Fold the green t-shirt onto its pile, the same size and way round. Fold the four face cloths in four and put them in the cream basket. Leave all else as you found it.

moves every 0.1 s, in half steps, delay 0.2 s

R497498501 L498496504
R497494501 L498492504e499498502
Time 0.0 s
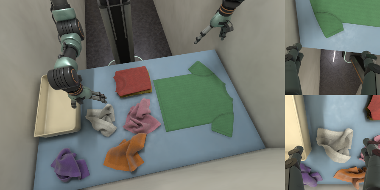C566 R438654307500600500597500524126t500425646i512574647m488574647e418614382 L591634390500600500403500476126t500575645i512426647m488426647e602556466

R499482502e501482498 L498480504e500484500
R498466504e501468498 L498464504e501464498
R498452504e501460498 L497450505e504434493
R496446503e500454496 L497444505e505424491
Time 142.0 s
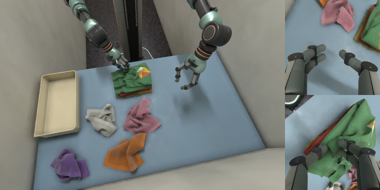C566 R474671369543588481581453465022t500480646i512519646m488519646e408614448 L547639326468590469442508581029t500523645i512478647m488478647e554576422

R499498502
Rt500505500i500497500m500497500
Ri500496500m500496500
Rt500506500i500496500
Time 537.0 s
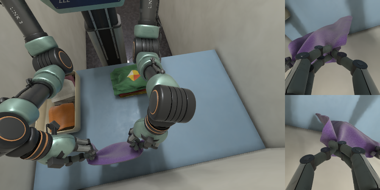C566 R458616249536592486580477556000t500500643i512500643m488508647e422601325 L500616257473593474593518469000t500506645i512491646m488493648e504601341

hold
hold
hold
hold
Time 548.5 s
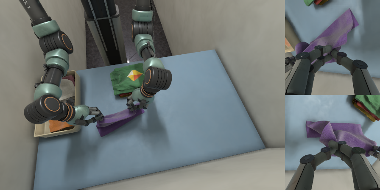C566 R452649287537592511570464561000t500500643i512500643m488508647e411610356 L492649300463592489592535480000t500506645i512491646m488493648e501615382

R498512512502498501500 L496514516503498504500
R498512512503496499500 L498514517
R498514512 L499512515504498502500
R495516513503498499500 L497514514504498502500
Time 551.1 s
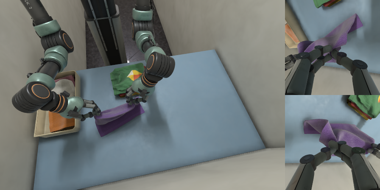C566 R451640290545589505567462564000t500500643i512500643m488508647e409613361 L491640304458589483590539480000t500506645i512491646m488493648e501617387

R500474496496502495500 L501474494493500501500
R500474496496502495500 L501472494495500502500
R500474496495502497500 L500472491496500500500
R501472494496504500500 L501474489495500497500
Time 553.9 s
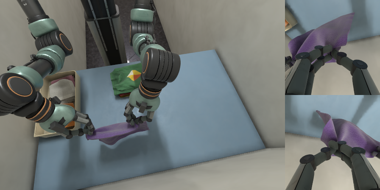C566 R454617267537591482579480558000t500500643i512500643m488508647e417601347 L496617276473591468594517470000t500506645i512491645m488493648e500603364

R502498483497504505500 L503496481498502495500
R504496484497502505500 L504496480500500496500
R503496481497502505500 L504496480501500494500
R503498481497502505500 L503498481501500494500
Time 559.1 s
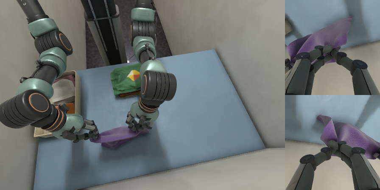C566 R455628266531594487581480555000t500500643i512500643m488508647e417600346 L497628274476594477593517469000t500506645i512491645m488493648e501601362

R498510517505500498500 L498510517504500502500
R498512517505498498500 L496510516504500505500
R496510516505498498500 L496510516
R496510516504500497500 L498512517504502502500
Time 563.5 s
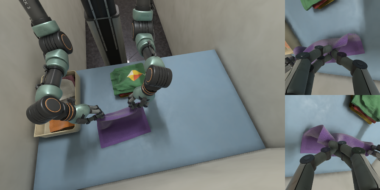C566 R451651290539591516569460560000t500500643i512500643m488508647e410611357 L493652303462592489591535479000t500506645i512491645m488493648e501617385

R497512510 L497512514
R497512510500496500500 L495512513501496503500
R497514510500496500500 L495514513501496503500
R497512510501496503500 L495514513502498501500
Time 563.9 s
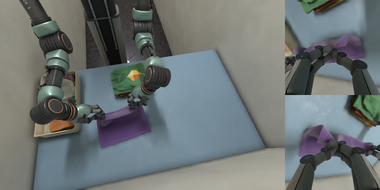C566 R451655291538591518568459561000t500500643i512500643m488508647e410611358 L492655305462592490591536481000t500506645i512491645m488493648e501618388

R496512507 L494512511502498501500
R497508505500498500500 L495508509
hold
L499498502
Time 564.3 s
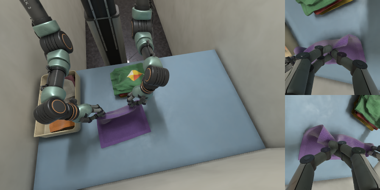C566 R450658293537591519567460562000t500500643i512500643m488508647e410612359 L491658308461591490591538484000t500506645i512491645m488493648e500619391

hold
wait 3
R506500494499500502500 L504500493501500498500
R509502487496502503500 L508502486500500496500
R510502482 L511504481500502496500
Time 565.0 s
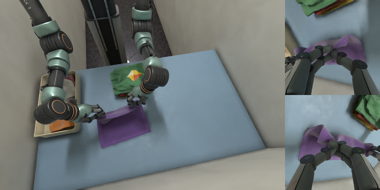C566 R450658293537591519567460563000t500500643i512500643m488508647e409612359 L491658308461591490591538484000t500506645i512491645m488493648e500619391

R509504484496502503500 L510504482500502496500
R509504484495502502500 L510504482498502495500
R509506484495502502500 L509504484498502495500
R509506484496502503500 L509504484498500495500
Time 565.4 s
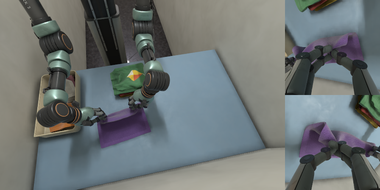C566 R452659289535592517568462563000t500500643i512500643m488508647e411610357 L493660304464593491592535483000t500506645i512491645m488493648e501617387

R509506484496502503500 L508506486500500496500
R508504486495502502500 L507506483500502496500
R508506486494502503500 L506506485498502495500
R507506488495502504500 L505506487498502495500
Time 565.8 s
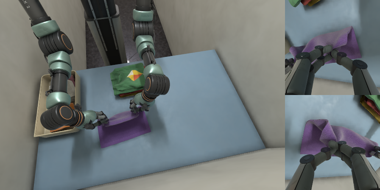C566 R454661285534593513570465563000t500500643i512500643m488508647e412608354 L495661300467594491593531482000t500506645i512492645m488493648e502616384

R507506488496502503500 L505506487498500495500
R505506487496502503500 L505506487500500496500
R503506486495502504500 L503508486500500496500
R505508487495500504500 L504506484498500495500
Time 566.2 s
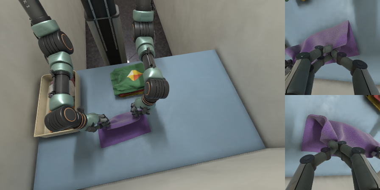C566 R456663282532594510571469563000t500500643i512500643m488508647e414607353 L497663296470595490594527481000t500506645i512492645m488493648e502615381

R505508487497500505500 L504508489
R504508489497500505500 L504508489497500496500
R504508489495500504500 L505508487497500496500
R504508489495500504500 L504508489498500495500
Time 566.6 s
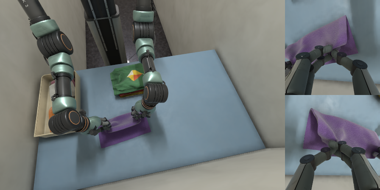C566 R457665278529595508573473563000t500500643i512500643m488508647e415605350 L498665293473596490595525481000t500506645i512492645m488493648e502613378

R504508489497502505500 L503510490
R505510491497502505500 L500510491499500497500
R504510493497500505500 L503510490498498495500
R501510494497500505500 L503510490
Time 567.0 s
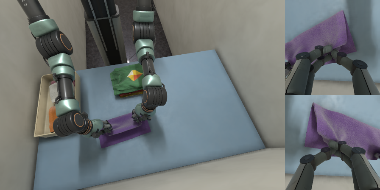C566 R458667275526596505574477563000t500500643i512500643m488508647e416602348 L498668290476596489596522481000t500506645i512492645m488493648e502612376

R501508494497500505500 L501510494500500496500
R502510492 L501510494
R501512494498500504500 L501510494502500496500
R501510494498500504500 L504510493500500496500
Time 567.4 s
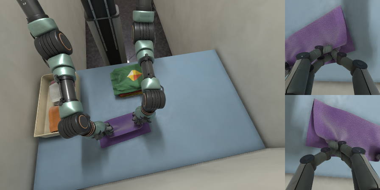C566 R459670273522597503575481564000t500500643i512500643m488508647e417600346 L499670288479597489596519481000t500506645i512492645m488493648e502611374

R503510495498500504500 L503512495500500496500
R500512496498500504500 L502512496500500496500
R500512496500500504500 L500510496500500496500
R499510497500500504500 L502510496
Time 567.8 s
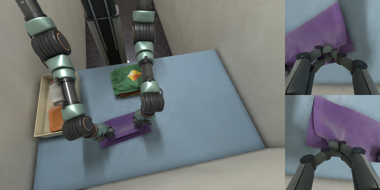C566 R459673272520598503575483564000t500500643i512500643m488508647e418597342 L500673286482598490597516482000t500506645i512492645m488493648e502609372

R499508497 L501510498502500496500
R499506502499500502500 L500506500
L499500502
hold
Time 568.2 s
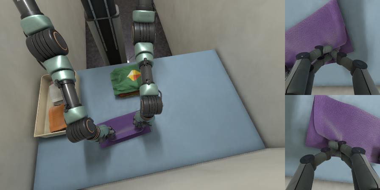C566 R460676270518598503575485564000t500500643i512500643m488508647e419592338 L500676285484598491597514482000t500506645i512492645m488493648e502608370

hold
L501498503
hold
R497496505
hold
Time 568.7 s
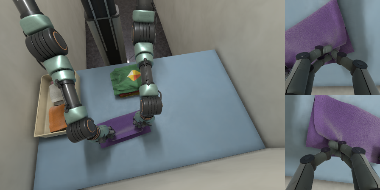C566 R459676270517598502575485564000t500500643i512500643m488508647e419591338 L500676285484598491597514482000t500506645i512492645m488493648e502608370

hold
hold
hold
R498502504497500501500 L499504502
R499508502494500499500 L500510500498500499500
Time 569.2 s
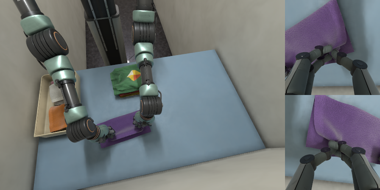C566 R459676271517598502575485564000t500500643i512500643m488508647e419592339 L500676285484598491597514482000t500506645i512492645m488493648e502608370

R498512504494502499500 L502512501
R496512503493502501500 L502510501
R497510501493500501500 L500510500499500497500
R499510502494500499500 L500512500
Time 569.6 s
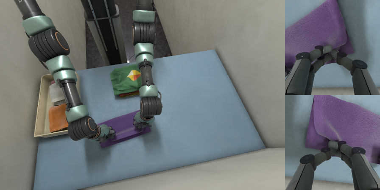C566 R459678270518598499576487564000t500500643i512500643m488508647e419594340 L500678285485598490597513482000t500506645i512492645m488493648e502608369

R499512502494500499500 L500512500
R499510502495500502500 L502510501498498499500
R499504502 L502506501
hold
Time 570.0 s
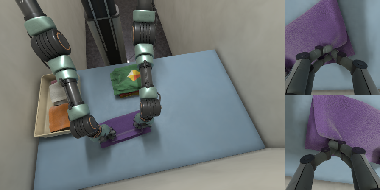C566 R459681270518598494576490565000t500500643i512500643m488508647e419596342 L500681284486598490598512482000t500506645i512492645m488493648e503607368

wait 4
Rt500523484
Rt500514490i500496497m500484491 Lt500481488i500512494m500517490
Rt500487501i500517503m500507499 Lt500507498i500491500m500493498
Rt500470503i500534504m500527500 Lt500530500i500474501m500474499
R498498504t500463503m500530500 Lt500531501i500472501m500468499
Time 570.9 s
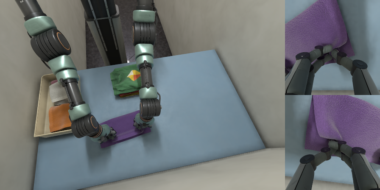C566 R460682270517598494576491565000t500500643i512500643m488508647e419595342 L501682284486598489598512482000t500506645i512491645m488492648e503607368

Rt500466501i500528502m500528500 Lt500531501i500474501m500471500
Rt500481499m500514499 Lt500515500i500487500m500485500
Rt500492500 Lt500506500m500495500
Rm500501500
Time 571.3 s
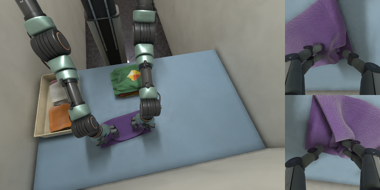C566 R459682270517598494576491565049t500467646i512531647m488534647e419595341 L501682284486598489598512482052t500535645i512466647m488465647e503607368

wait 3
L499496502
R498496504
R498494504
L499496502
hold
